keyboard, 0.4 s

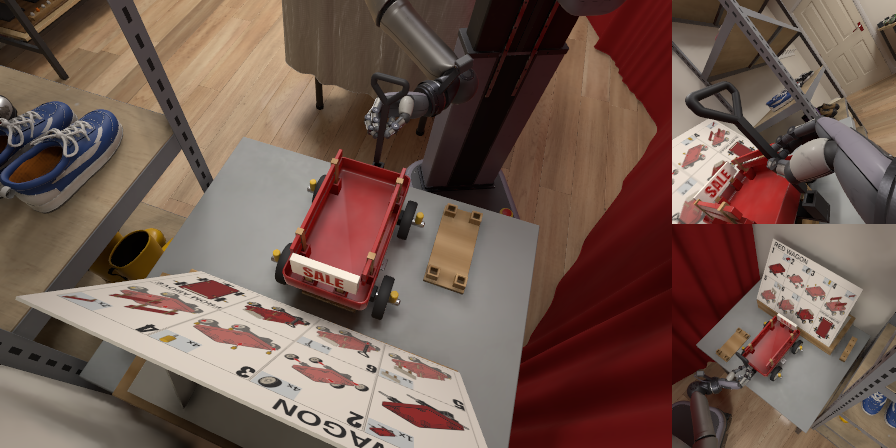R 76 484 473, -36 0 -93, -93 0 36, 5, tips 13 30 104, 20 47 105, 5 47 105, -8 36 47. Base. Camera 653, 0 86 51, 100 0 0

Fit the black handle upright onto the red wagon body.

> f1 x5
